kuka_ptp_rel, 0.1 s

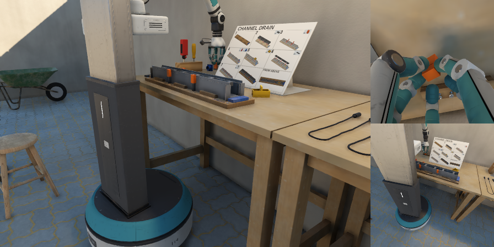R joints 4 47 98 0 35 -12, 609 -34 941, 0 0 -100, 99 15 0, 30, tips 0 -20 147, 16 -4 150, 15 20 147, -14 20 147, -16 -5 150. Torso joints 823. Base. Camera -621 -1051 1100, 64 69 -34, 73 -69 -1

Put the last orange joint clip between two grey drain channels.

PTP_REL {A1 0.54, A2 -3.88, A3 4.13, A4 -0.07, A5 -0.30, A6 7.86}
GRIP(30.5)
